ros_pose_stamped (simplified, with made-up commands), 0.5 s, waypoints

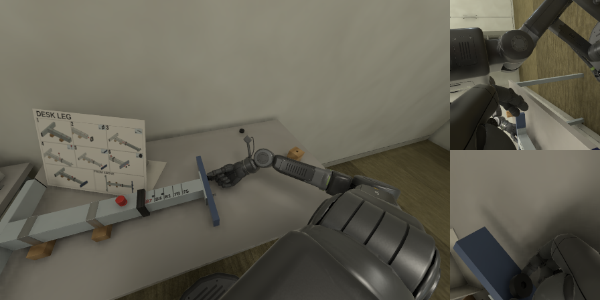R 406 -246 59, 34 94 0, 30 -11 -95, 18, tips 17 25 124, 14 71 125, 6 44 69, -10 42 62, -21 41 56. L 215 391 174, 49 -57 -66, 77 64 1, 81, tips 15 2 124, 23 -94 125, 6 -95 125, -10 -41 66, -22 -40 59. Base. Head -37 42. Camera 78 -50 579, 56 -45 -70, -61 -79 3
right_pose: {position: {x: 0.4064, y: -0.2462, z: 0.0592}, orientation: {x: -0.708, y: 0.007, z: -0.230, w: 0.668}}
right_gripper: {position: 0.0179}
right_thumb: {thumb_x: 0.0165, thumb_y: 0.0249, thumb_z: 0.1243}
right_index: {index_x: 0.0143, index_y: 0.0711, index_z: 0.1251}
right_middle: {middle_x: 0.0064, middle_y: 0.0445, middle_z: 0.0693}
right_ring: {ring_x: -0.0099, ring_y: 0.0423, ring_z: 0.0617}
right_little: {little_x: -0.0213, little_y: 0.0405, little_z: 0.0556}
left_pose: {position: {x: 0.2152, y: 0.3912, z: 0.1739}, orientation: {x: 0.386, y: 0.824, z: -0.171, w: 0.378}}
left_gripper: {position: 0.0814}
left_thumb: {thumb_x: 0.0145, thumb_y: 0.0017, thumb_z: 0.1239}
left_index: {index_x: 0.0233, index_y: -0.0944, index_z: 0.1253}
left_middle: {middle_x: 0.0064, middle_y: -0.0951, middle_z: 0.1251}
left_ring: {ring_x: -0.0098, ring_y: -0.0405, ring_z: 0.0662}
left_little: {little_x: -0.0216, little_y: -0.0396, little_z: 0.0590}
base: {forward: 0.0000, left: 0.0000, turn_left: 0.000}
head: {pan: -0.652, tilt: 0.739}

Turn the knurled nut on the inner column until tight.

right_pose: {position: {x: 0.4059, y: -0.2469, z: 0.0590}, orientation: {x: -0.709, y: 0.002, z: -0.227, w: 0.667}}
right_gripper: {position: 0.0043}
right_thumb: {thumb_x: -0.0021, thumb_y: 0.0354, thumb_z: 0.1236}
right_index: {index_x: 0.0316, index_y: 0.0616, index_z: 0.1244}
right_middle: {middle_x: 0.0063, middle_y: 0.0445, middle_z: 0.0694}
right_little: {little_x: -0.0210, little_y: 0.0406, little_z: 0.0557}
left_pose: {position: {x: 0.2157, y: 0.3909, z: 0.1740}, orientation: {x: 0.386, y: 0.824, z: -0.171, w: 0.378}}
left_gripper: {position: 0.0823}
left_thumb: {thumb_x: 0.0146, thumb_y: 0.0025, thumb_z: 0.1241}
left_index: {index_x: 0.0233, index_y: -0.0953, index_z: 0.1253}
left_middle: {middle_x: 0.0064, middle_y: -0.0957, middle_z: 0.1253}
left_ring: {ring_x: -0.0099, ring_y: -0.0406, ring_z: 0.0664}
left_little: {little_x: -0.0213, little_y: -0.0395, little_z: 0.0584}
base: {forward: 0.0000, left: 0.0000, turn_left: 0.001}
